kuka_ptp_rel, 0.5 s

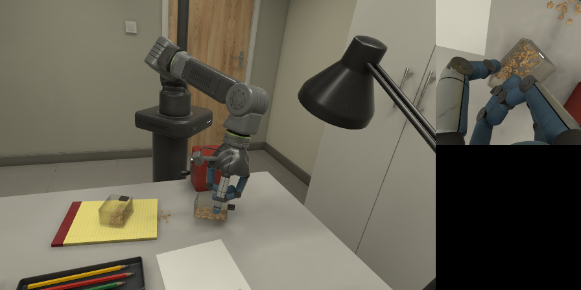R joints -111 -71 -118 56 109 -80 56, 472 -487 60, -8 -21 -98, -28 94 -17, 52, tips 0 -25 146, -20 0 94, 0 43 149, 12 0 125. Camera 663 -976 427, -36 85 -38, 90 42 9

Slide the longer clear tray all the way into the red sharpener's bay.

PTP_REL {A1 -0.01, A2 1.35, A3 -0.01, A4 1.90, A5 0.68, A6 -0.30, A7 -0.12}
GRIP(37.3)
